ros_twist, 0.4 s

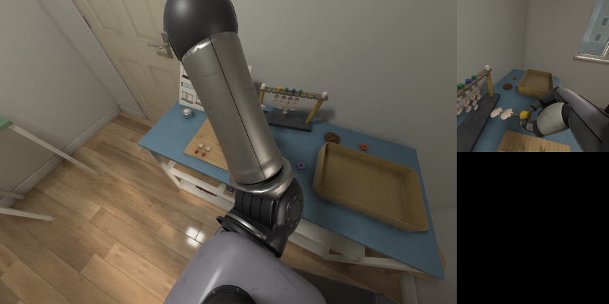R 270 -500 1064, -5 -66 -75, -100 3 4, 5, tips 13 27 105, 13 51 105, 6 36 58, -9 35 51. Base. Head -55 58. Camera 91 -58 1491, 30 -43 -85, -82 -57 0

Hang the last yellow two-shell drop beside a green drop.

twist: {linear: {x: -0.189, y: -0.264, z: -0.011}, angular: {x: 0.48, y: 0.06, z: 0.43}}
gripper: {position: 0.000}
thumb: {thumb_x: 0.000, thumb_y: 0.000, thumb_z: 0.000}
index: {index_x: 0.000, index_y: 0.000, index_z: 0.000}
middle: {middle_x: 0.000, middle_y: 0.000, middle_z: 0.000}
ring: {ring_x: 0.000, ring_y: 0.000, ring_z: 0.000}
cmd_vel: {linear: {x: 0.000, y: 0.000}, angular: {z: 0.000}}
head: {pan: 0.00, tilt: 0.00}
